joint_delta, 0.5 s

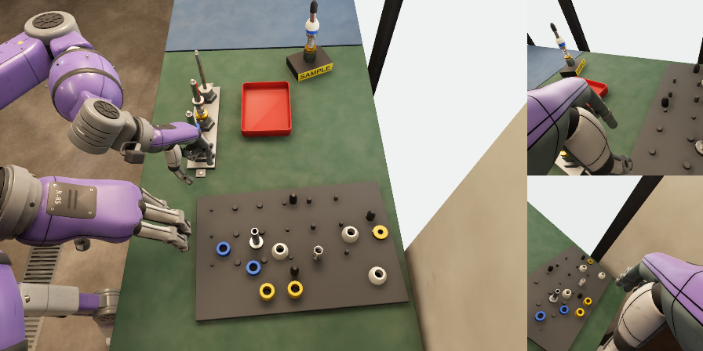R joints 135 30 -65 118 -96 111 -97, 417 -46 381, 0 0 -100, 100 0 0, 96, tips 15 -12 123, 21 106 124, 4 106 125, -13 107 122. L joints 97 58 -73 135 42 -95 115, 478 177 155, 21 -27 -94, -78 -62 0, 25, tips 15 -19 125, 15 -75 125, 6 -43 74, -10 -40 66. Torso joints 437. Base. Camera 559 -249 806, 6 51 -86, 98 -18 -4

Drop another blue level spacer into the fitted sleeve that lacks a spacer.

R501500501500501501500500 L441408411433384657416499t500500500i500500500m500500500r500500500 B500500500
